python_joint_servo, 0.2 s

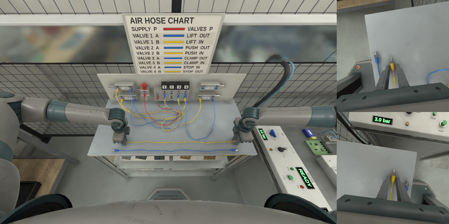R joints 79 61 -121 114 61 -64 154, 452 -410 17, -1 -14 -99, -100 0 1, 22. L joints 72 46 -113 118 59 -74 172, 450 268 17, 0 14 -99, 100 0 0, 22. Torso joints 870. Base. Head 0 53. Camera 131 -1 737, 60 0 -80, 0 -100 0
right.servo_j([1.375, 1.062, -2.108, 1.986, 1.066, -1.113, 2.694])
right.gripper.move(0.022)
left.servo_j([1.264, 0.798, -1.971, 2.057, 1.028, -1.293, 3.000])
left.gripper.move(0.022)
torso.move(0.870)
base.move(0.000, 0.000, 0.000)
head.move(-0.001, 0.920)

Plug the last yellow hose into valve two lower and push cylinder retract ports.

right.servo_j([1.370, 1.060, -2.109, 1.981, 1.062, -1.107, 2.694])
left.servo_j([1.247, 0.801, -1.956, 2.053, 1.018, -1.298, 2.994])
